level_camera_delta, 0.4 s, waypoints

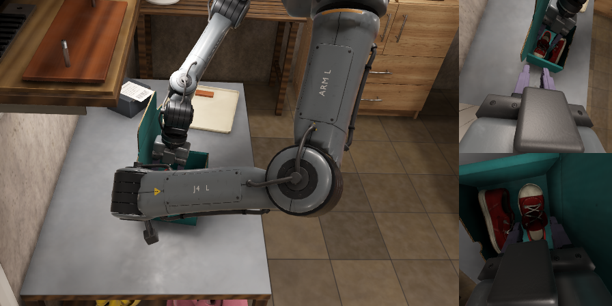R -111 902 906, -16 97 -20, -99 -14 10, 57. L -132 752 711, -7 70 71, 99 -2 11, 26. Base. Camera 964, 5 66 75, 100 -8 0

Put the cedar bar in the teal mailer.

R529436583503501499500 L500500500 B500500500
